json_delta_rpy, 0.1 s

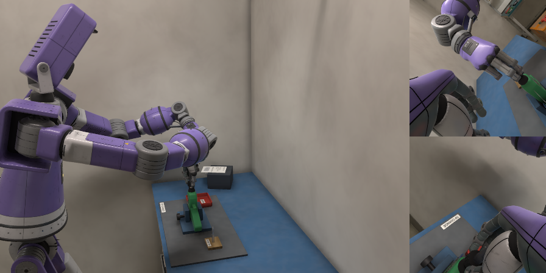R 490 35 177, 1 0 -100, -19 98 -1, 19, tips 16 30 124, 24 64 125, 6 65 125, -10 42 56. L 564 165 235, 31 -29 -91, 1 95 -30, 18, tips 15 -30 125, 24 -63 125, 6 -63 125, -10 -40 66. Base. Camera 208 -1286 771, 24 93 -29, 96 -26 -4

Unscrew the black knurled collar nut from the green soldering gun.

{"right": {"rotation": {"roll": 0.1, "pitch": 0.2, "yaw": 6.8}, "grip": 0.04}}
